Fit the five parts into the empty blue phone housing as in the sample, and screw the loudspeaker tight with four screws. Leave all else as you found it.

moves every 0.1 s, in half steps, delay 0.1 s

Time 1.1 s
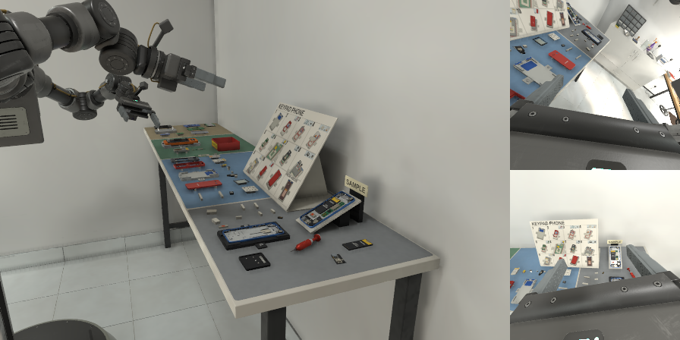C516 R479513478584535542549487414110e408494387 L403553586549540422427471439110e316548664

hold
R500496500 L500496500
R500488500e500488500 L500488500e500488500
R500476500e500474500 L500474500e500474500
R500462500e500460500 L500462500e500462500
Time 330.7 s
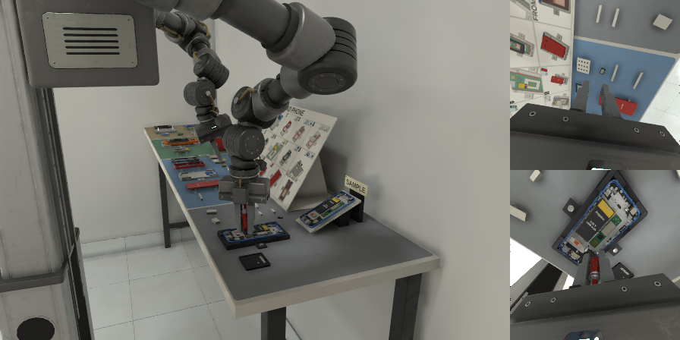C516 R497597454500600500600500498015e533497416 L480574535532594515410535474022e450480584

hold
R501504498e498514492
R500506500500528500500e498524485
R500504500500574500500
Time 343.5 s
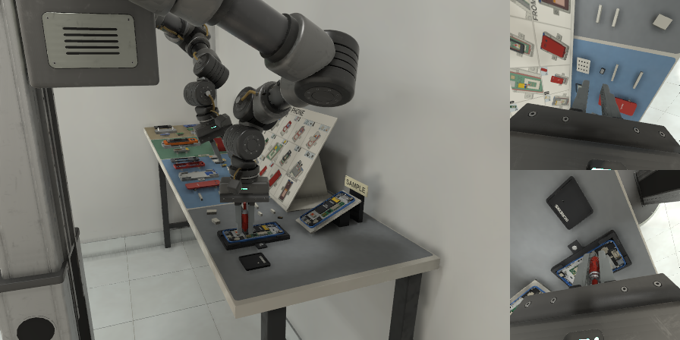C516 R497597454500600500403500477015e533500413 L480574535532594515410535475022e450480584

R501500498498368499500e501476517
R500500500498370499500e500492507
R500498500500370500500e500500500
R500498500500368500500e501502498
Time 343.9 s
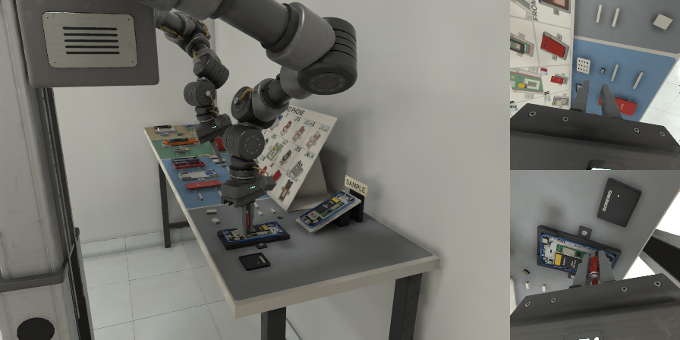C516 R497597454500600500457500410015e533497416 L480574535532594515410535475022e450480584

R500500500500370500500e500500500
R500500500500370500500e500500500
R500500500500370500500e501494503
R500500500500368500500e500500500
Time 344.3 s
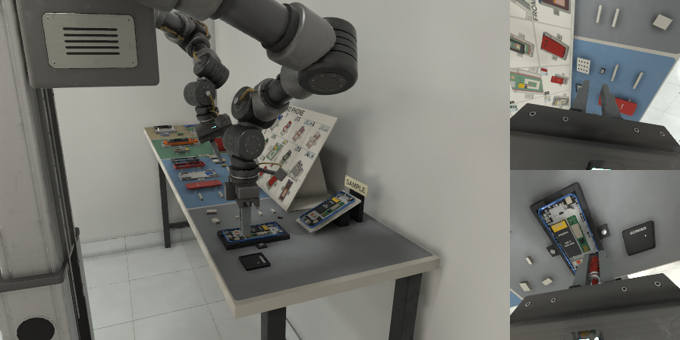C516 R497597454500600500543500410015e533497416 L480574535532594515410535475022e450480584

R500500500500368500500e499500502
R500500500500368500500e500500500
R500498500500368500500e499504497
R500500500500376500500
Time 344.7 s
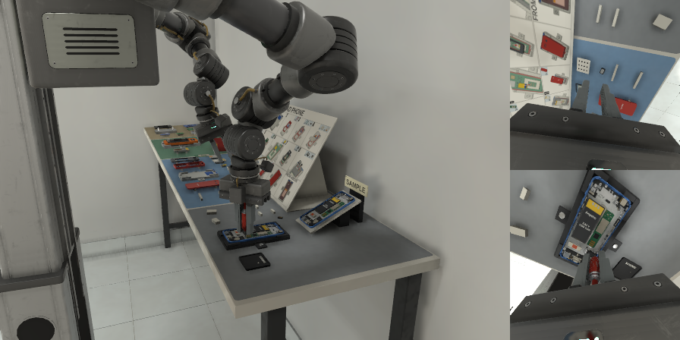C516 R497597454500600500597500478015e533497416 L480574535532594515410535475022e450480584

R500500500500420500500
R500500500500464500500
R498502499500494500500
R499504497500510500500
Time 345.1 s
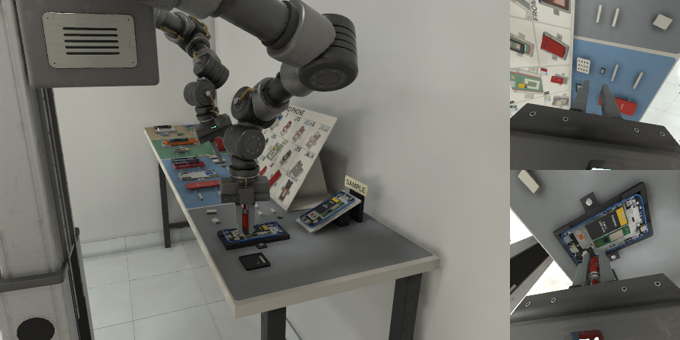C516 R497597454500600500599500513015e533496417 L480574536532594515410535474022e450480584

R501504498500550500500
R500502500500594500500
R500502500501622498500
R500502500500630500500e495532481
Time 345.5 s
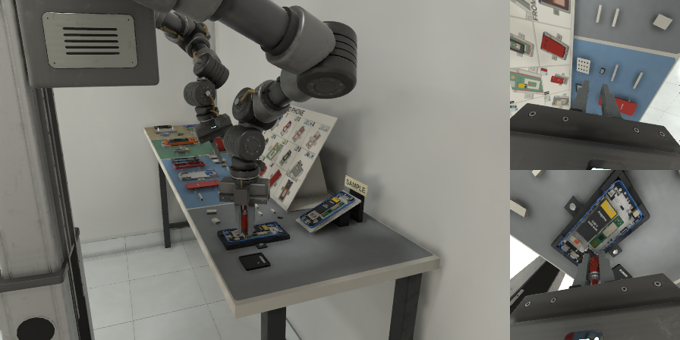C516 R497597454500600500592500462015e533501414 L480574535532594515410535475022e450480584

R501502498500632500500
R501502498500632500500e495524485
R501502498501630498500e495512492
R500502500500630500500e500500500
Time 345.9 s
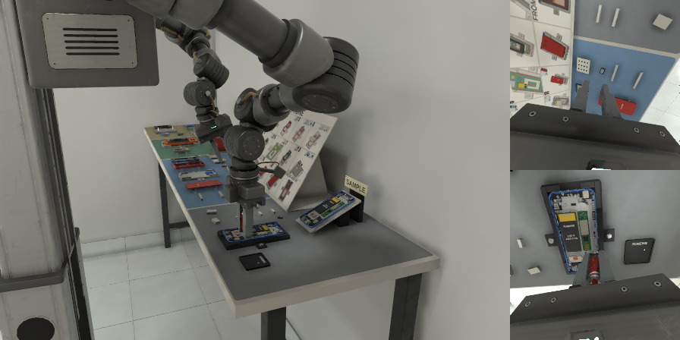C516 R497597454500600500528500404015e532505411 L480574535532594515410535475022e450480584

R500502500500632500500e498504499
R500502500500632500500e501498503
R501502498500630500500e499502497
R499502497500630500500e500498500
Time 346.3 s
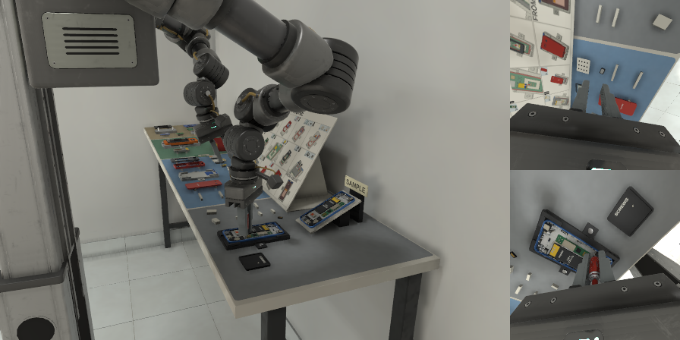C516 R497597454500600500444500417015e532505411 L480574535532594515410535475022e450480584

R499502497500632500500e500500500
R498502499500632500500e500500500
R498502499500632500500e502498501
R498502499502632501500e499504497
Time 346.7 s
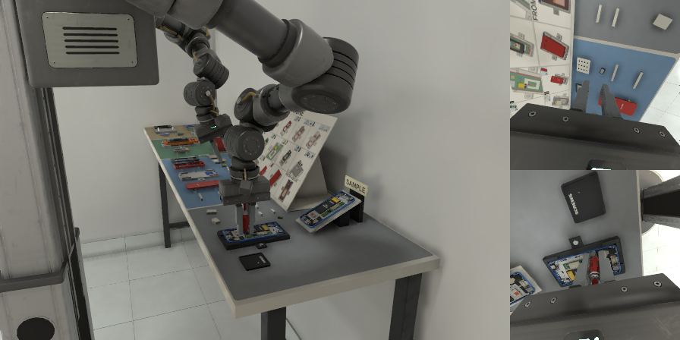C516 R497597454500600500400500493015e532505411 L480574535532594515410535474022e450480584

R500502500502630501500
R500502500500622500500e496518488
R500502500500582500500
R500502500500536500500
